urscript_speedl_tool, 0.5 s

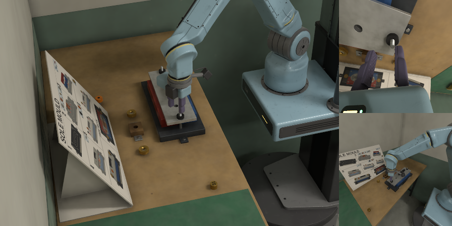R -13 1004 1307, -1 100 -1, 70 0 -72, 33. Base. Camera 1106, -3 62 79, 100 4 0

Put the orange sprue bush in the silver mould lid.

speedl(in_tool([-0.054, -0.240, -0.022, 0.00, 0.00, -0.42]), a=5)
rq_move(138)
set_base([0.000, 0.000, 0.000])
